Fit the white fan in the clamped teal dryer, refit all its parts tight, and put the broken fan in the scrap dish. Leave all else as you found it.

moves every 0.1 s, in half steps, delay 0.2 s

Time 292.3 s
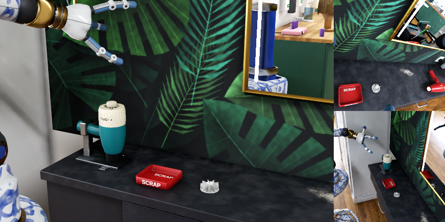C517 R465540561578530555558501418142t500418647i571541647m429541647e393515448

hold
B503498495
B511493481
B522485464
B531479449
B537475439
B539473436
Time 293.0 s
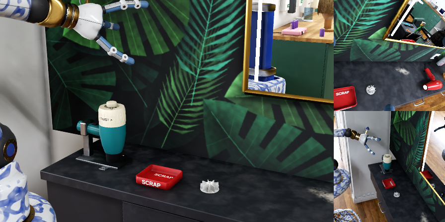C517 R476540561582530549552501414142t500418647i571541647m429541647e395515453

B537474439
B531479448
B522485462
B512492480
hold
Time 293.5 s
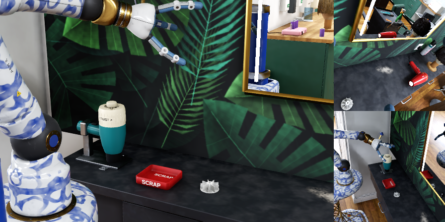C517 R509540560590530531532501405142t500418647i571541647m429541647e407515472

hold
hold
hold
hold
hold
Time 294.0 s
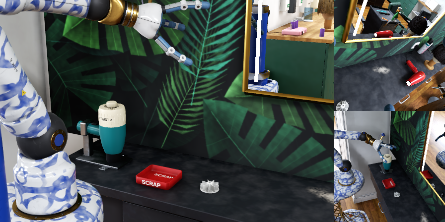C517 R512540559591530529530501405142t500418647i571541647m429541647e409515474

hold
R501496507502498499500
R501484523509494498500
R501472543515488496500
R500460567522482495500
R495450586529476494500
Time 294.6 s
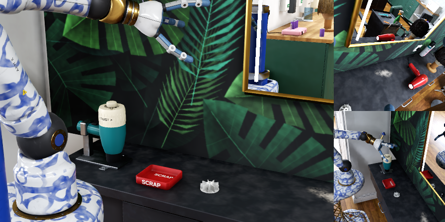C517 R512539562591528531532503405142t500418647i571541647m429541647e409515475

R485444605533468496500
R472444621534458503500
R458450632533452509500e526484538
R443462639530446517500e525482547
R427480639521442529500e530484550
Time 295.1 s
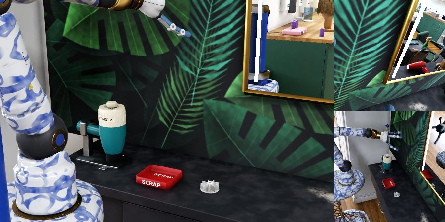C517 R507524591577515562557529423142t500418647i571541647m429541647e415511482

R414504629509442539500e536486551
R407526614497444547500e537488555
R409552594480452552500e538490559
R414574572467464558500e539492564
R429594545454476558500e536496566
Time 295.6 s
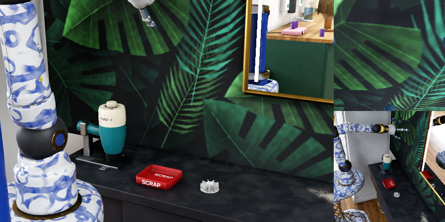C517 R485526625532526591570558458142t500418647i571541647m429541647e423507496

R440604521443490554500
R451606504435502550500
R460602492430512544500
R463592486430520534500
R466578481434526523500
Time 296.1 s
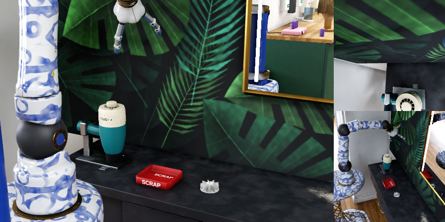C517 R467553632497573568543562435142t500418647i571541647m429541647e432506514

R471566477437530515500
R478552476444532507500
R487540477453530499500
R491528479463526496500
R495516484472520494500
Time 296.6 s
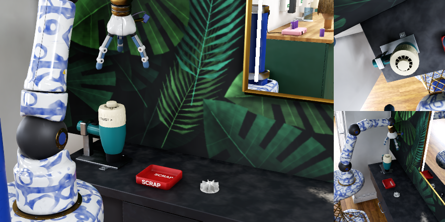C517 R459572625495598519514519403142t500418647i571541647m429541647e438511534

R497510490481514495500
R499506496489508499500
hold
hold
hold
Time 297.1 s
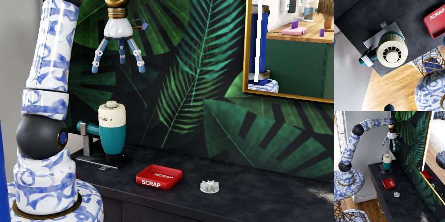C517 R459575622500600500500500400142t500418647i571541647m429541647e438514542

R491520492t500504500i497498500m503498500
R483540485t500509500i492495500m508495500
R479544484t500512500i490494500m510494500
R480544485t500510500i491495500m510495500
R484544487t500508500i491495500m509495500
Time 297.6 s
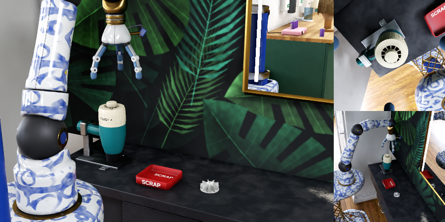C517 R456581620500600500500500400134t500424647i565538647m435538647e437513541

R486542489t500506500i491495500m509495500
R487540490t500505500i491495500m509495500
R490538490t500506500i497498500m503498500
R492538494t500507500i497498500m503498500
R495538497t500499500i496498500m504498500
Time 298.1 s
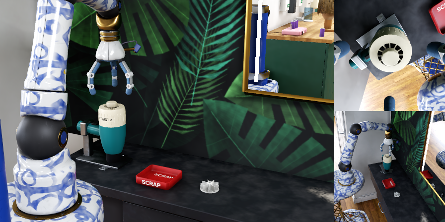C517 R453592616500600500500500400108t500436647i553531647m447531647e435512538

R496536498t500507500i484491499m516490499
R499534498t500500499i499499500m501499500
R499532498t500506500i496498500m504498500
R500532500t500500499i507504500m493504500
R500530500t500501500
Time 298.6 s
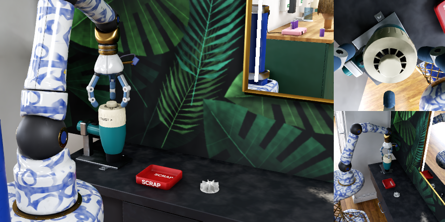C517 R451603615500600500500500400089t500443647i544525647m456525647e435512540

R500528500
R500524500
R500520500t500504500i498499500m502499500
R500518500t500506500i496498500m504498500
R500514500
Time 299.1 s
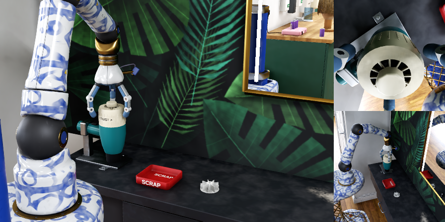C517 R451610615500600500500500400096t500443647i549528647m451528647e436514542

R500508500t500504500i496498500m504498500
Rt500504500i496498500m504498500
Rt500504500i496498500m504498500
Rt500505500i501500500m504498500
Rt500499500i501500500m504497500
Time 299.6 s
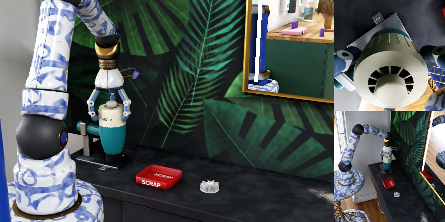C517 R451613615500600500500500400084t500451647i545526647m457525647e436514543

Rt500499500m504497500
Rm504497500
Rm505498500
R502500499500496500500t500506499i492496499m508496498
R502500499500472500500t500517497i478488496m520489494
R502498499499446498500t500527494i467481491m532482488
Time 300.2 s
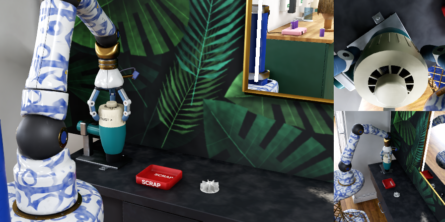C517 R451613615500600500500500400081t500450647i546526647m461522647e436514543

R502498499499418498500t500528493i467478489m535483486
R502498499500400500500i469477490m536484486
R502498499500392500500
R502498499499390498500
R503498500499390498500i468477489
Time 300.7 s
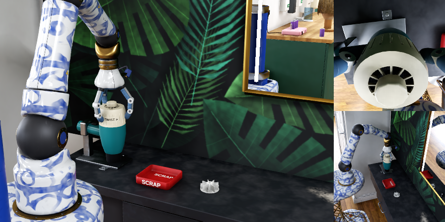C517 R451613615500600500553500415076t500454646i542527646m462520646e438514543

R501498502499392498500
R501498502499392498500
R500498503500392500500e522502498
R501498504500392500500
R500498503499392498500
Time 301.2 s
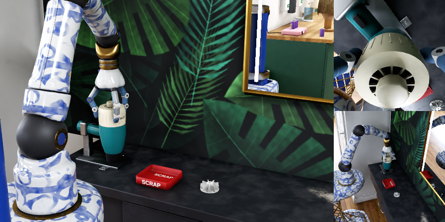C517 R452613614500600500599500490076t500454646i543526646m463521646e441514542

R498498504499392498500
R498498504499390498500
R497498503499390498500
R495498504499392498500
R495498504499392498500
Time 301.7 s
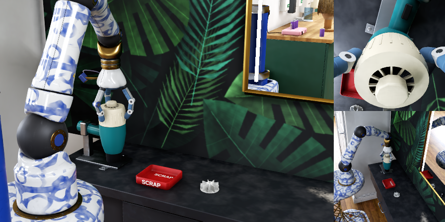C517 R453612615500600500553500585076t500454646i543526646m463521646e446515541

R494500502499392498500e524506498
R493500501499392498500t500526494i468476489m535484486
R494500499499392498500
R494500499499390498500
R493500498499390498500
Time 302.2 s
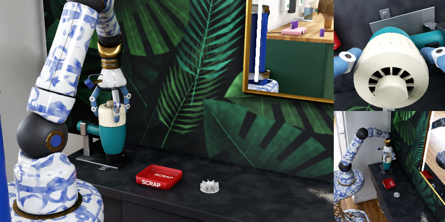C517 R453612616499600500457500590076t500454646i542526646m462521646e452516541

R495500497499392498500
R495500497499392498500e527510496
R496500495499392498500
R496500495499392498500
R496500495499392498500
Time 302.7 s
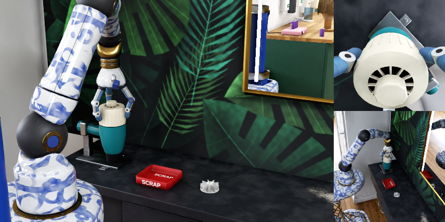C517 R452612616500600500401500512076t500453646i543526646m463521646e458519541

R498502494500394500500e536516494
R501502494500410500500
R502502496500430500500t500521496i475482494m527488492
R502502496500456500500t500507499i491494499m510496498
R503502497500480500500t500499500i500500501m499500500
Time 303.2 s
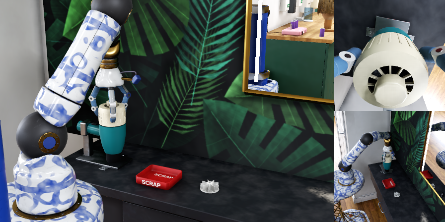C517 R451612616500600500433500426076t500453646i543525646m463521646e466522540

R503502497500492500500t500499500i501500500
Rt500498500i502500500m499501500
R502502499t500498500i502500500m499501500
Rt500496500i504502500m496504500
Ri503502500m494506500
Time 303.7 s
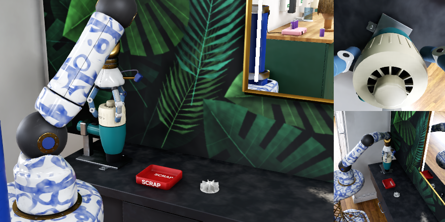C517 R451612616500600500451500413081t500451646i545526647m460521646e469523540

Rt500498500i501500500
R500500500500506500500i498499500m497502500
R500498500500528500500
R500498500500554500500
R497498500502578499500
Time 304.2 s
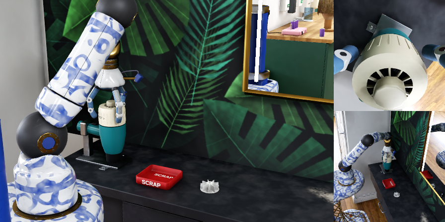C517 R451612615500600500449500414090t500447646i547527647m454527646e468523540

R500500500502594499500
R500498500501600502500
R500498500501602502500
R500498500500602500500
R500498500500602500500
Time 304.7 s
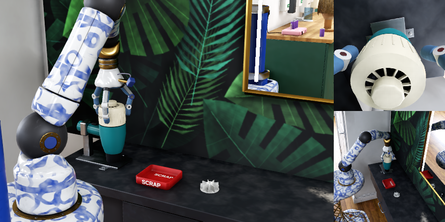C517 R451612615500600500408500460089t500447646i546527647m454526646e461519540

R500498500503602500500
R502500499503602500500
R499500498500600500500
R500500500500600500500e487496503
R500498500501602502500
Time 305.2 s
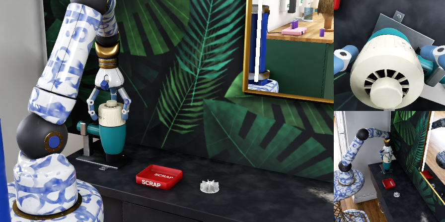C517 R451612615500600500420500560089t500447646i546527647m454526646e453516540

R502498499501604502500
R500500500501602502500
R500500500500602500500
R500498500500602500500
R500498500503600500500
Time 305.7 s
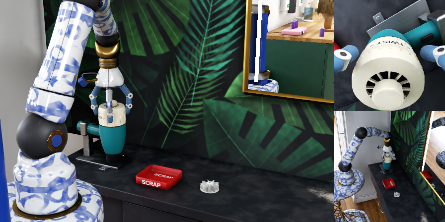C517 R451612615500600500493500600089t500447646i546527647m454526646e449515541

R500500500503602500500
R499500498500600500500
R500500500500594500500
R500498500501584502500t500503500i498498500m503499500
R502498499501558502500t500506500i496497500m505497500
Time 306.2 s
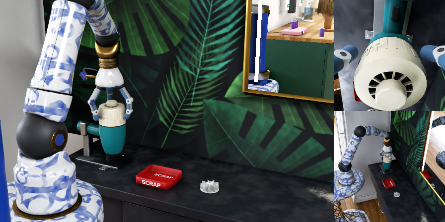C517 R451612615500600500577500564089t500447646i546527647m454526646e444514542

R502500499500532500500
Rt500505500i496498500m504497500
Rt500505500i500501500m500500501
Rt500501500
Rt500505499i491495499m509495499
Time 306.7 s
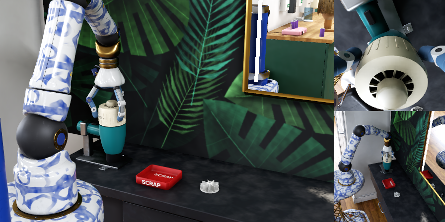C517 R451612615500600500599500514082t500453646i544525647m457525646e442514542

R500500500500496500500t500512498i482489497m518489496
R500500500500474500500t500517497i476486495m524486494
R499498498500446500500
R499498498500420500500m523488495
R500498497499402498500
R500498497499394498500i478486495e521502494
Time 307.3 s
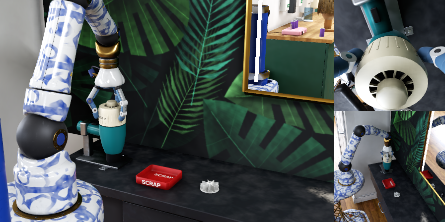C517 R451612615500600500594500534078t500455646i542525646m458524646e442514542

R499498498499394498500
R500498497499394498500
R499498498499394498500
R500500500499394498500
R500498500499394498500i479486495m525489494
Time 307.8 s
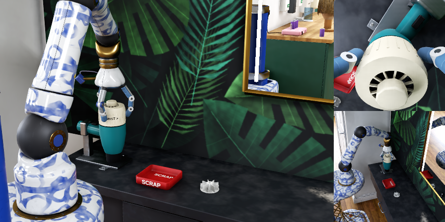C517 R452612615500600500527500596078t500455646i542525646m458524647e447515541

R500498500499394498500
R500500500499394498500e526506497
R499500498499394498500
R498500501499394498500
R497500500499394498500
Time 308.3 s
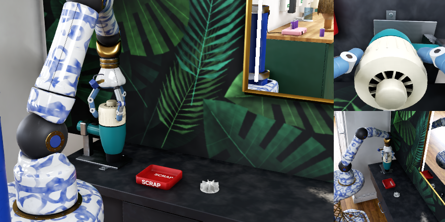C517 R452612615500600500435500576078t500455646i541524646m458524647e452516540

R497498500499394498500
R497498500499392498500
R497498500499394498500e534514498
R497496500499394498500i479487496m524491495
R497494500500396500500
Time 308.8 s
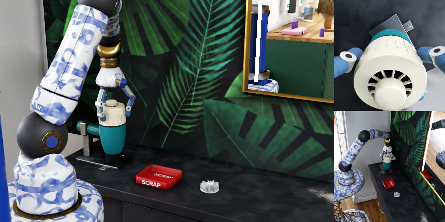C517 R452611615500600500401500487078t500454646i542523646m458523646e459518540

R497494500500410500500
R499494498499430498500
R499496498499460498500
Ri476488494m521489495
hold
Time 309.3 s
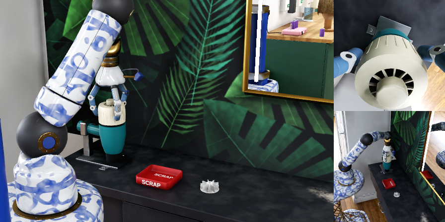C517 R452610615500600500445500416078t500454646i543523647m460525646e467522540

hold
R500494500501516502500
R500486503501532502500
R501478502500540500500
R500472500500540500500
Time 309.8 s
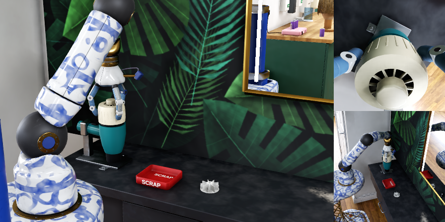C517 R452610616500600500447500415078t500454646i543523647m460524646e467522539

R500466500500538500500t500517496i479485495m519487495
R500460500500538500500
R500456500500538500500
R504454499500538500500
R523464499500538500500
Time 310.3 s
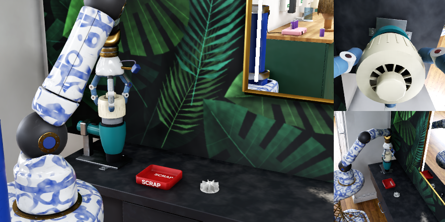C517 R452602616500600500420500440077t500454646i541525647m461524646e462519538

R548480499500540500500
R570498500500540500500i480484495m518488496
R584514499500538500500
R590532499500538500500
R590546499500538500500
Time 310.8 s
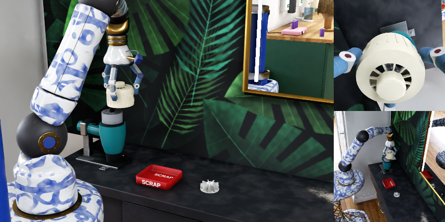C517 R461595616500600500404500473077t500453646i542525647m461524646e460517536

R581562501500538500500t500518497i480483495m517488496
R570576500502538499500
R555586501502538499500
R544592500500538497500e533534522
R533596499500538497500
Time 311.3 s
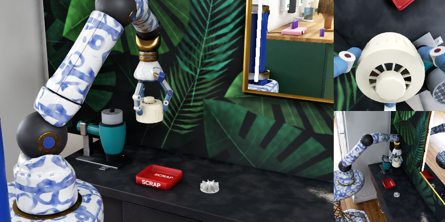C517 R483609616499600500400499509077t500453646i542524647m462524646e469523539

R523594499502538499500m516487496
R513584500502538499500
R507574499502538499500
R504558499502538499500i481483495
R502544499502534499500
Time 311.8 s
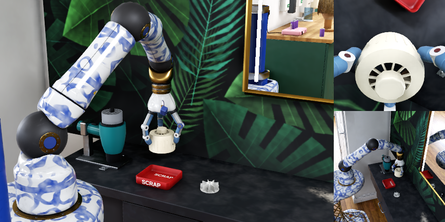C517 R491632616500600500408500540077t500453646i542524647m462523646e476532546

R498530501500522500500
R500520500500508500500
R500514500
R500516500m514487496
R500516500
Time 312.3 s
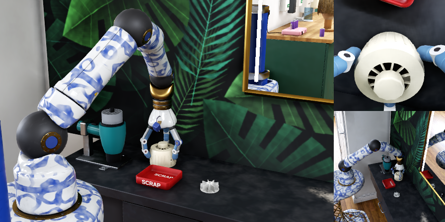C517 R492644616500600500423500564077t500452646i543522646m462523646e477536551

Ri477489496m518489496
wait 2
R500508500t500510499i489494499m509494499
R500502500t500499500i500499500m500499500
R500502500i501500500m499500500
Rt500498500i501500500m499500500
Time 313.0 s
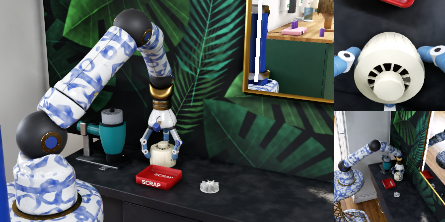C517 R492644616500600500423500564077t500452646i542523646m462523646e477536551

Rt500498500i501500500m498500500
Rt500497500i502501500m498501500
Rt500496500i503501500m496502500
Rt500498500m497502500
Ri501501500m496502500
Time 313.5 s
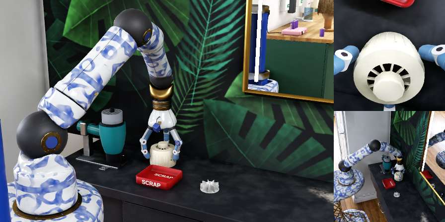C517 R492645616500600500423500564084t500448646i545524646m459524646e477536551

R500494500500512500500t500501500
R500490500500528500500i499501500
R500484500500538500500i499501501m498501501
R500478500501538502500
R500470500503538500500
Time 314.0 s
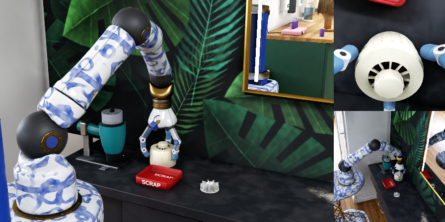C517 R492643616500600500432500573089t500447646i546526646m455526646e476535551

R500466500502538499500t500502500i498499500m502499500
R497462500500540500500t500505500i496498500m504498500
R497456500500540500500t500505500i496498500
R494444499500538500500t500501500i499500500m501500500
R487434500500538500500t500504500i494497500m506496500
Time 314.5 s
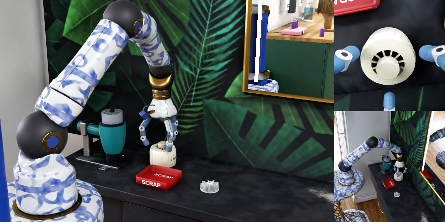C517 R491635616500600500463500593085t500450646i544525647m456526647e471531549

R474424500500538500500t500501500i499500500m501499500
R463416499501538502500t500503500i496498500m504497500
R448418499501538502500t500501500i501500500m499500500
R436424498498538501500m499500500
R426434498498538501500i501500500m499501500
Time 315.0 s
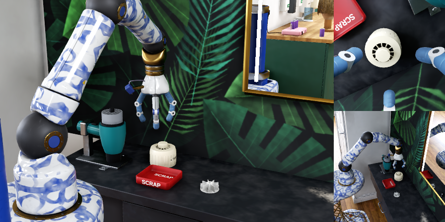C517 R485615616500600501498499600077t500453646i540523647m460523647e462522545

R419444499501538502500t500499500
R416456499501538502500
R418468500498538501500
R428484500498538501500
R439496501501538502500
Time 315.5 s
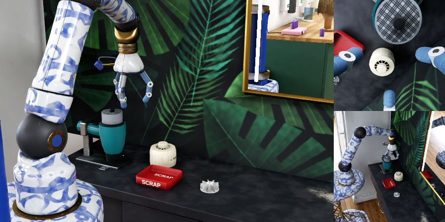C517 R466601616500600501530499595077t500453646i541523647m459524647e448514539

R458506498501538502500
R476514499501538502500
R490512500500526500500
hold
hold
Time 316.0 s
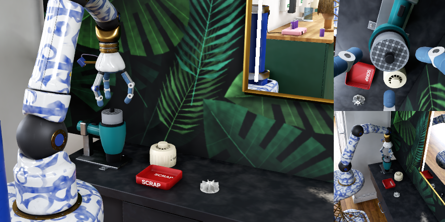C517 R452600615500600500562500579078t500453646i541523647m459524647e442513538

hold
R501518502
R501534502
R501538502
R502534499
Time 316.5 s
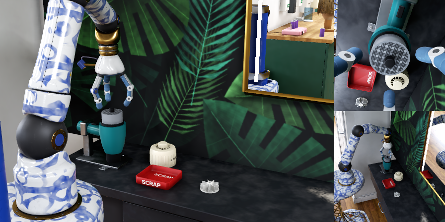C517 R452603615500600500565500576078t500453646i541523647m459524647e442513539

R502532499
R500528500t500503500i497499500m502498500e513506510
R500524500t500505500i495498500m504497500
R500518500
R498510501t500505500i496497500m505498500
